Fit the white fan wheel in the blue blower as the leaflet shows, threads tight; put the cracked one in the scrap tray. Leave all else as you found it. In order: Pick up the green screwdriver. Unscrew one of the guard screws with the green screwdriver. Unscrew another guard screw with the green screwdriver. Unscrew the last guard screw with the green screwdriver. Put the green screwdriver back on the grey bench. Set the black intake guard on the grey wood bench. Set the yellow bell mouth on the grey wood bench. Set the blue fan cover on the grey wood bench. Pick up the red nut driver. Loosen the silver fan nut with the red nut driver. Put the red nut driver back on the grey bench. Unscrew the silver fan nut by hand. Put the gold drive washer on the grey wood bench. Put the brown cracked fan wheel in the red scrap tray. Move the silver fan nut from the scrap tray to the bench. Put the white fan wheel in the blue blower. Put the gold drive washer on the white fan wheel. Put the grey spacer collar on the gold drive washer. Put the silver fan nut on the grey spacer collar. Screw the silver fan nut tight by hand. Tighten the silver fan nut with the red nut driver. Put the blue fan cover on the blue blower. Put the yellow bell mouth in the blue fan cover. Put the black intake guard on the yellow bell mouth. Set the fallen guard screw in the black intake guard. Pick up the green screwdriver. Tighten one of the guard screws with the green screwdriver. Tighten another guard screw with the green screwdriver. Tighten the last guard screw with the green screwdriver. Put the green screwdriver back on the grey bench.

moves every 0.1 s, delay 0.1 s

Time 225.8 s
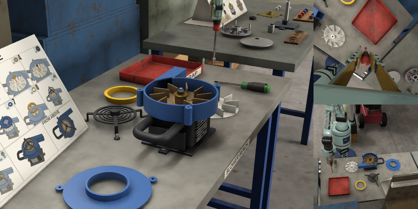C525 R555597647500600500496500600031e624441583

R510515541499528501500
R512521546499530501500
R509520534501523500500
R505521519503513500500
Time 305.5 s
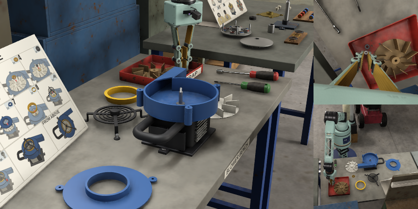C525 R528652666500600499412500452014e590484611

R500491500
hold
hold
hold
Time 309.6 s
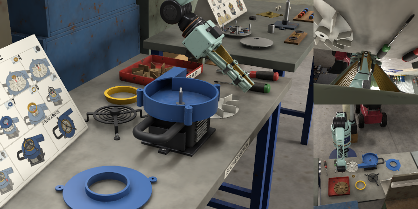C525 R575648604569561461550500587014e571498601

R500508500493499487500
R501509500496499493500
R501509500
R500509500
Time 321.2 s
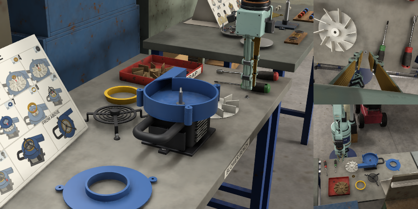C525 R578644602500600500550500587026e609448580

R483490489
R472491482
R465497477
R461500474
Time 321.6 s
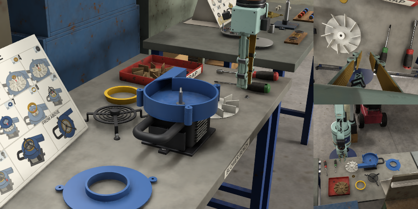C525 R572641598500600500550499587041e607447575

R460500474
R460500475
R462500476
R470499480
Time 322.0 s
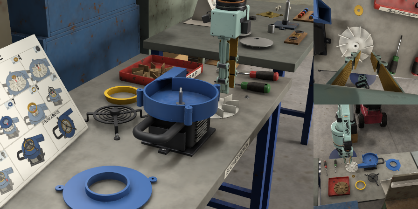C525 R555641588502600501550498587044e598449566

R478500486
R489500492
hold
hold
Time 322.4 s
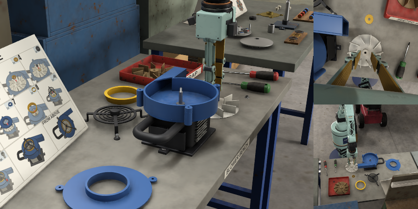C525 R546641582502600501550498587044e594451561

hold
hold
hold
hold
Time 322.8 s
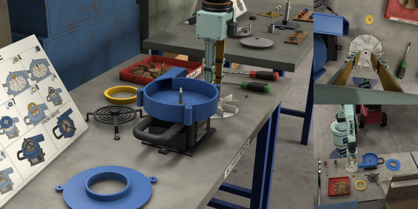C525 R546641582500600500550500587044e594451562

R500513500
R500525501
R499529501
R500520500
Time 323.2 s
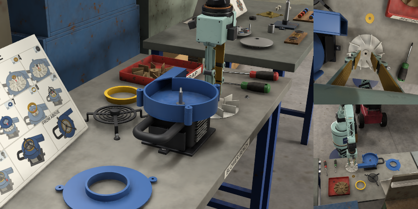C525 R546646582501600500550500587044e591454563

R500510500
R501504500500500501500
R501502500500500501490
R500501499500500500490
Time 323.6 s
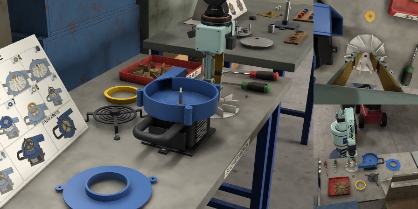C525 R546651582500600500549500587043e587458565

R500500499500500500478
hold
hold
hold
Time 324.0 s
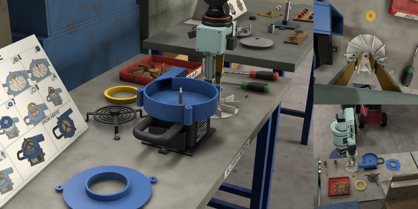C525 R546652582500600500549500587031e587458565

R500498500
R500494500
R505485499
R513475497
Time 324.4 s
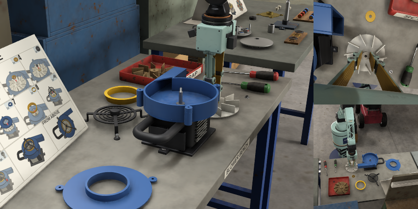C525 R546650582500600500549500587031e588457565

R515462497
R509450498
R503443499
R500441500
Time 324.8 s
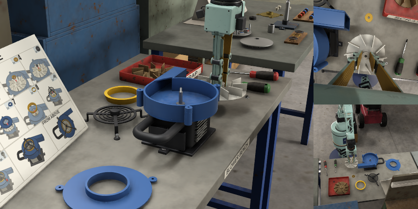C525 R550633581498600501549500587031e600446560

R495448494
R487458482
R477473468
R471485457
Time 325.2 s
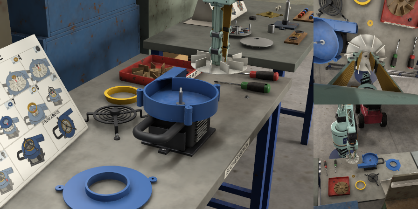C525 R547613576499600500550500587031e615435552

R467494451
R467496450
R467495450
R468495450
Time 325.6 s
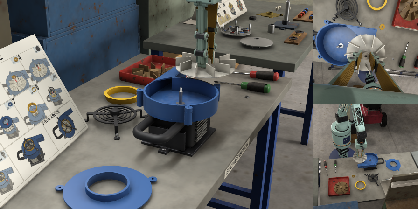C525 R534610557501600502549498587031e610436541

R467496450
R467496450
R472503458
R482513472
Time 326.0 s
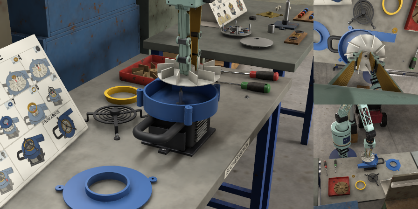C525 R520608537501600502549498587031e603439530

R491517487
R497510496
hold
hold
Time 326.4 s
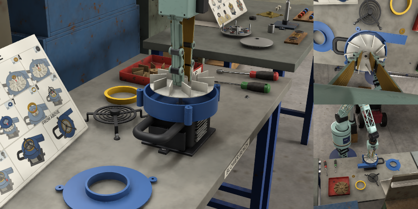C525 R517613532500600500549500587031e597443527

hold
hold
R500500499
hold
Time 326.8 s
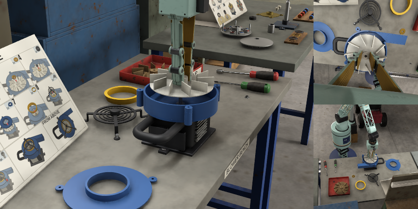C525 R517613532500600500549500587031e598442528

hold
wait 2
R500501500
R499502501
R499504501
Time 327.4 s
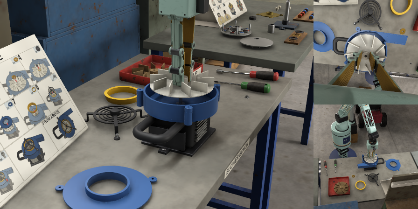C525 R517613532500600500549500587031e598443527

R500505500
R500505499
R500505500
R500505500
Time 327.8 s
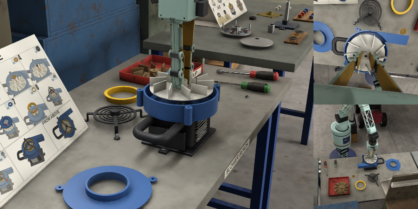C525 R517616532500600500549500587031e596444528

R500506500
R500506500
R500506500
R500506500
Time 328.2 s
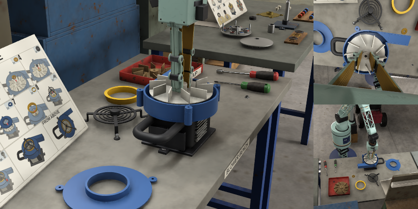C525 R516618532500600500549500587031e595445528

R500506500
R500505500
R500505500
R500505500
